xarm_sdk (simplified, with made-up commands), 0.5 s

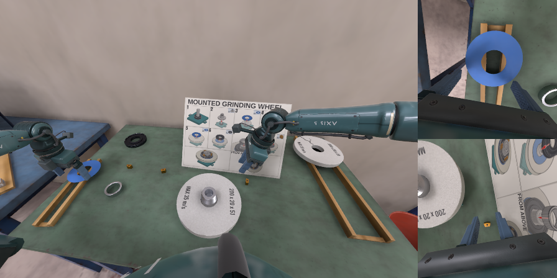R 481 -71 93, 1 30 -95, 100 -1 1, 36. L 400 586 38, -1 1 -100, -4 -100 -1, 110. Base. Camera 115 10 499, 78 9 -62, 12 -99 0
right.set_servo_cartesian([481.0, -70.9, 93.3, 179.3, -17.3, 89.8])
right.set_gripper_position(277)
left.set_servo_cartesian([400.5, 586.0, 37.8, -179.2, 0.5, -2.0])
left.set_gripper_position(850)
base.move(0.0, 0.0, 0.0)

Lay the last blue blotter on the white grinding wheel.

left.set_servo_cartesian([410.8, 579.5, 23.2, -179.2, 0.6, -2.5])
left.set_gripper_position(804)
base.move(0.0, -0.1, 0.0)
